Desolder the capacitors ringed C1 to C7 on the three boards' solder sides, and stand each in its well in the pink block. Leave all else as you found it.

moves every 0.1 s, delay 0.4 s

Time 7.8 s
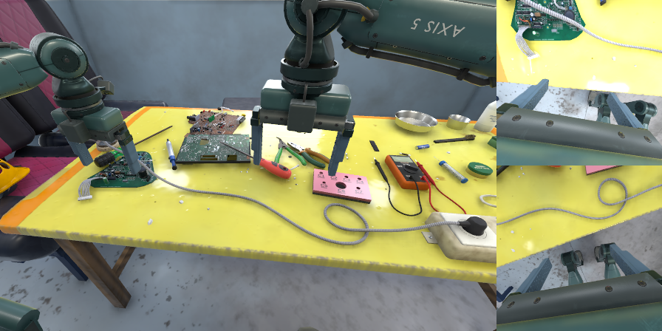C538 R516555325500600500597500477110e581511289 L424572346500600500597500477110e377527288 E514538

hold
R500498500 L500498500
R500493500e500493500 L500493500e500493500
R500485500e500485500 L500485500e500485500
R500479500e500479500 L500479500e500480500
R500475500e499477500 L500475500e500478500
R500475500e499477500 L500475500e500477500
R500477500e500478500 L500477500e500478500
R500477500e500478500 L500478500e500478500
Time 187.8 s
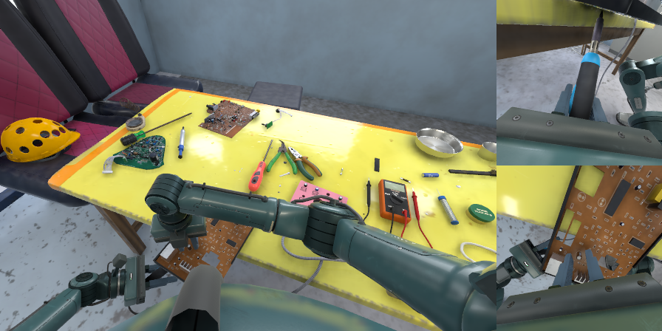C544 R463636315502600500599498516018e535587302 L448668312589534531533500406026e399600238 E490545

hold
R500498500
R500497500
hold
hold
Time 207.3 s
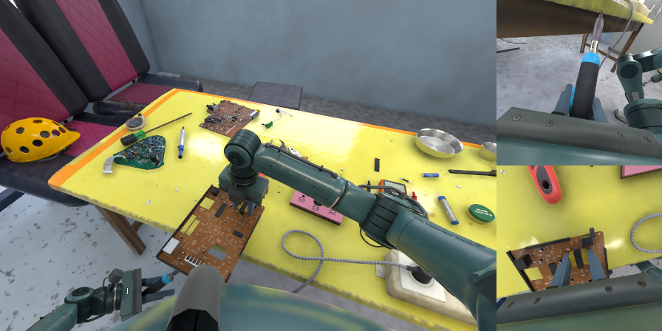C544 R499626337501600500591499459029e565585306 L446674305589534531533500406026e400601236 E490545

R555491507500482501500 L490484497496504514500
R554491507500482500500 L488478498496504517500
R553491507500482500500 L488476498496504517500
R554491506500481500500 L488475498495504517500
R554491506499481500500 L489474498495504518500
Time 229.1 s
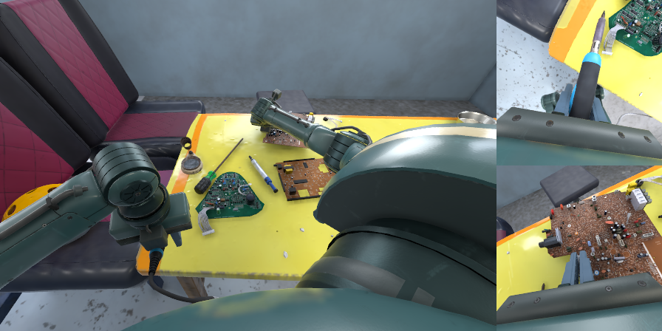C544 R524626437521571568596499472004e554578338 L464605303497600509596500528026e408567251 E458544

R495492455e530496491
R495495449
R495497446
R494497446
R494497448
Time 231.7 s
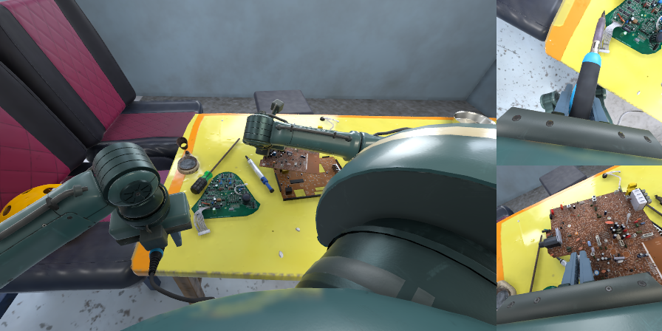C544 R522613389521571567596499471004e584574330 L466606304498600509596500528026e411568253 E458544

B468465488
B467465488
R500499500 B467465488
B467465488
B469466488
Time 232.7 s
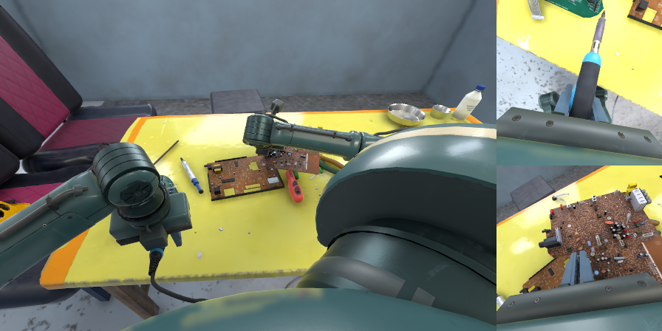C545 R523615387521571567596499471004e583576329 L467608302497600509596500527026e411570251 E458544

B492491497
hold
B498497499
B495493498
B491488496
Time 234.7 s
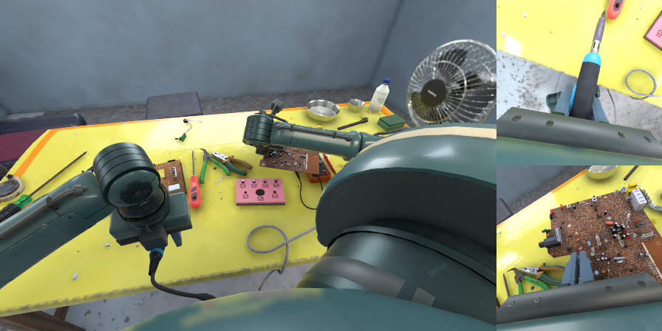C544 R521612390521571567596499471004e584573332 L466605304497600508596500528026e412567254 E458544

B487483495
B491488496
B495493498
hold
hold
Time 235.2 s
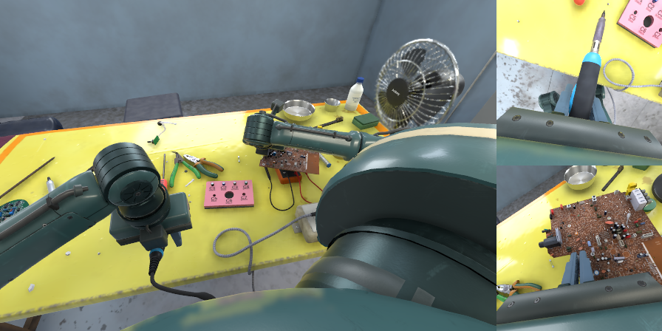C544 R522611390521571568596499472004e583573332 L466605304497600508596500528026e412566253 E458544

hold
hold
hold
E512500
E539501
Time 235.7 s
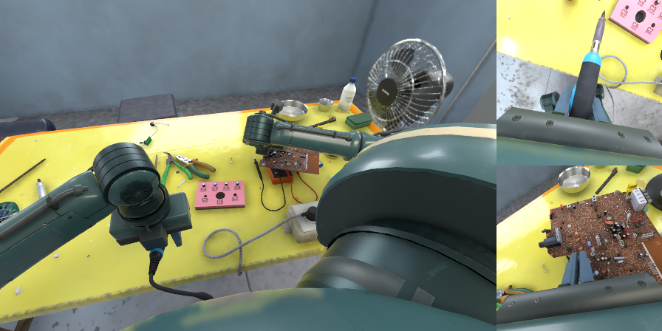C544 R517612391521571568596499472004e577573332 L461605305497600509596500529026e406567253 E458544

E572502
E596503
E603504
E588503
E557502
hold
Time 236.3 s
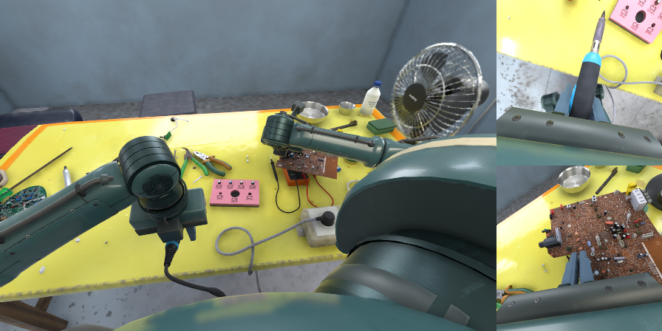C545 R532616385526571566593499464004e587578322 L469610304498600509598500520026e409571257 E466544

hold
hold
hold
hold
hold
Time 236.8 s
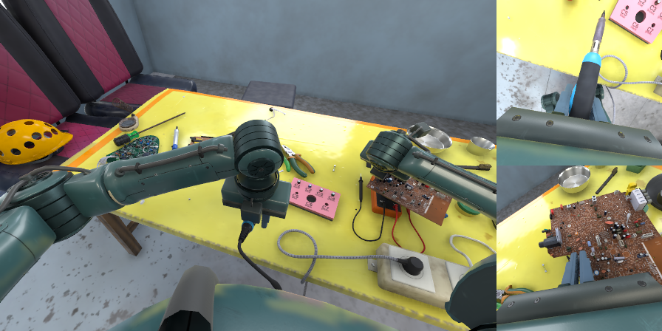C545 R595615360552571548568499427004e618576279 L504608314502600509597500476026e430570298 E489545

R494499500500498499500 L493503498501503499500e489495500
R487499500500496499500 L485507496502506498500e476493498
R477498501500492499500 L472513494502510497500e463497492
R469498501500489499500 L463519491503514496500
R464498501500488500500 L457522490504516495500
R462498501500487500500 L455523491504517495500e444513465
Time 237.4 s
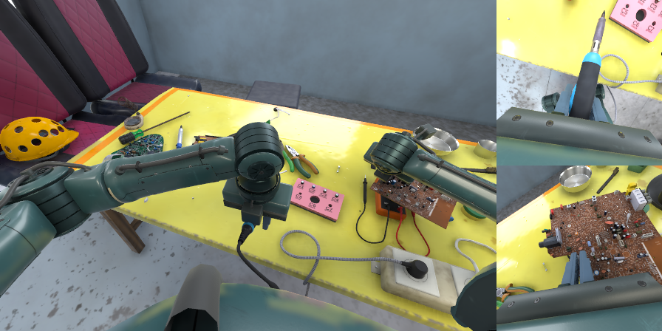C545 R596615358552571548568499427004e618576277 L503609313503599510596500471026e429569299 E490545

R462499501501487499500 L455524492504518495500
R461499501501487499500 L456525493504518495500
R461498501500487500500 L457524494504518495500
R461498501500486500500 L458524495504519495500
R461498501501486499500 L459524496505519495500
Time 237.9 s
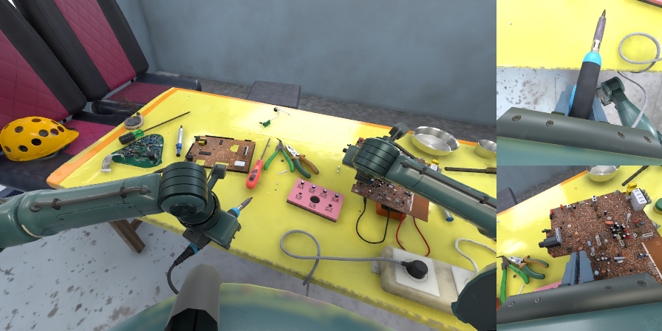C545 R578614358541571557582499443004e614580280 L483620309515598514584495446026e403572288 E490545

R461498500501487499500e487506511 L460524497505518495500
R461498500500487500500 L461524498504518495500
R462498500500487500500 L463524499504518495500
R461499500500487500500 L464524499505519495500
R460499500501487499500 L465524499505519495500
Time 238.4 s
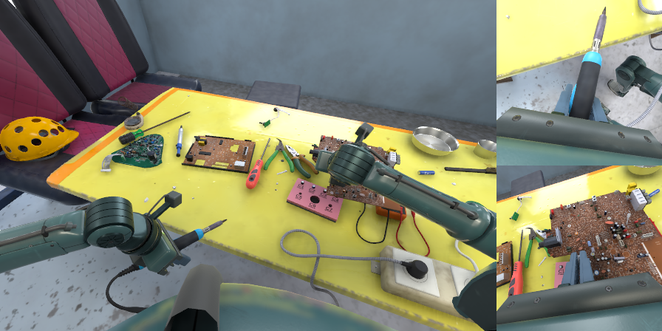C546 R552611356523571567595499468004e604584283 L455632303531594516559494420026e374567256 E490545

R459499498501488499500 L468523500505518495500
R458499495501490500500 L473522500506516494500
R454501491500493500500e471511514 L482519499508514493500
R451502487e463513515 L493516498511511492500
R449503484e456514513 L503513497513508490500
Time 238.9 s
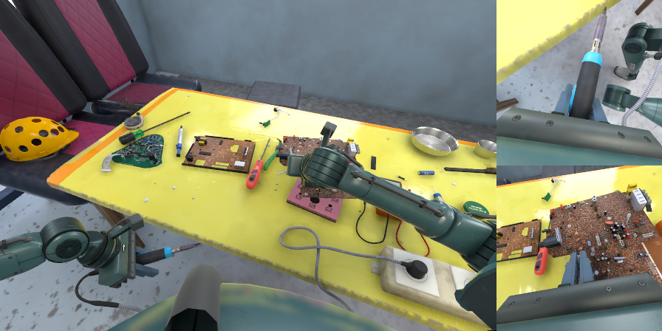C546 R533611356508571570599499490004e597587287 L438644303544589512533497406026e369564246 E490545

R447504483501499500500e453514509 L509510496515505489500
R447504483e453511507 L512509497515504489500
R447504482e451509505 L513508497515504489500
R447503482500499500500e450506503 L515507498516504489500
R447503482e450503500 L516506498516504488500
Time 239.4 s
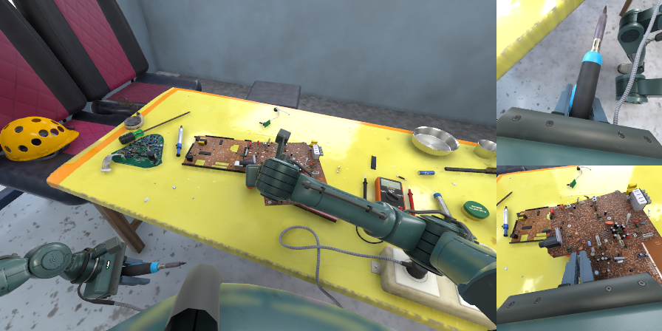C546 R504612349502571571600499498004e573595295 L434654301561577521515515402026e368568238 E490545

R448504482e450501498 L516505498516504488500
R447505482e450499495 L516504498516504489500
R447505482e451497492 L516502498516503489500e524534477
R449506482e453494490 L516501498516503489500e530537475
R451509481e456494487 L516501497515503489500e533535479
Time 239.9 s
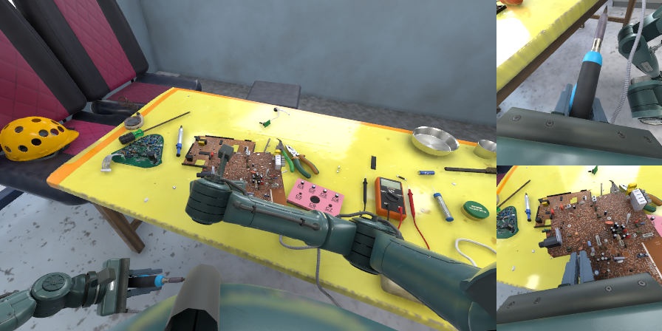C546 R476615340502571571600499499004e546598296 L442658300576554535514539409026e373580228 E490545

R456511482e460493486 L516500498515503489500e534532485
R467510486 L515499498515503489500e534528490
R479506491500500500500 L514498498513503490500e531524495
R490503496 L511497499510502493500e523516498
L508498499507501496500e516510500
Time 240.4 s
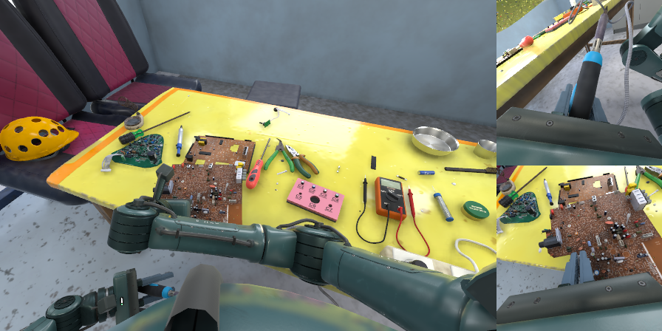C545 R454621334502570571600499498004e528599294 L452661301586529541519558421026e388598222 E490545

L504499499503501498500
R501499500
hold
hold
hold
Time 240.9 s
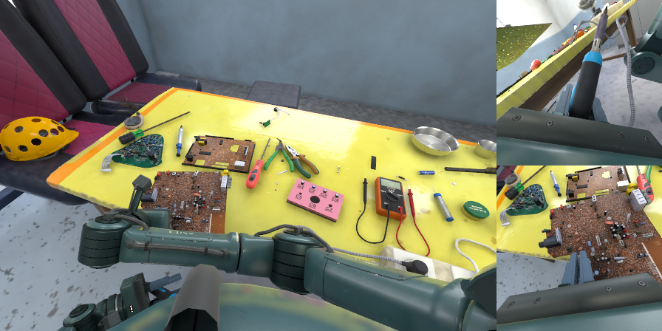C545 R446624330501571571600499498004e519597290 L458661300590509542525569432026e402609219 E490545

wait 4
L498503501498499500500
L496506502495499500500e504503501
R504501500501502499500 L494511504491499500500e506504503
R509503500501505499500 L492515505488498501500e506504505
R517508500500509499500 L490517506485498501500e504503507
R524511500500513499500 L489517506483498500500
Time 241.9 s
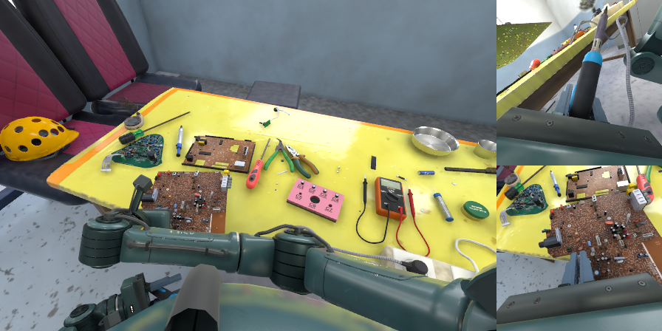C546 R443621328501571571600499499004e517594288 L454659298590510542525567431026e400606217 E490545

R530514500501516499500 L489517506483497500500
R532514499501517500500 L489516505484497501500
R531514499500516500500 L489515504484498501500
R528513500500515499500 L489514504483498501500
R520509500501511499500 L489513504483498501500
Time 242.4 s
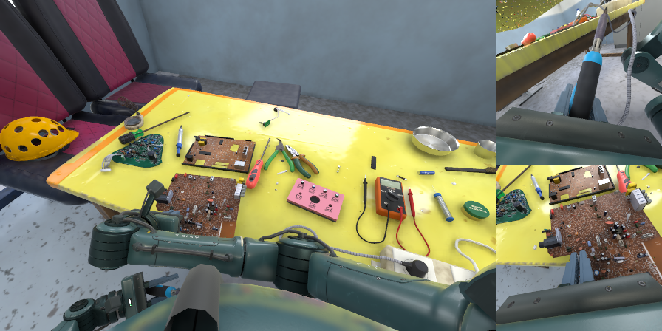C545 R456628330516570569598499479004e522600288 L452671304589522541528544415026e404610224 E490545

R514506499501507499500 L489512504483498501500
R507502499500503499500 L490510504485498501500
L491508503487498501500
L494506502490499501500
L496503501493499501500
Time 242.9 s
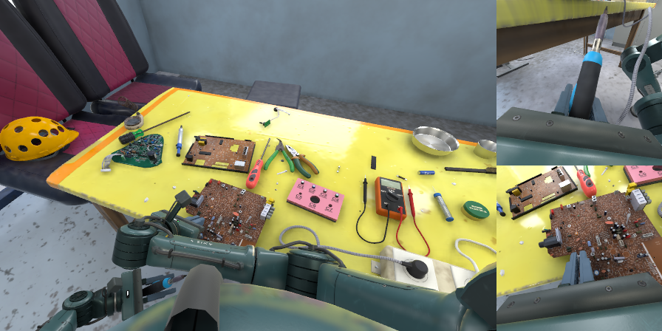C545 R469635330531570564590499457004e526604285 L446678306587535535532516406026e402609231 E490545

L498501500
hold
hold
hold
hold
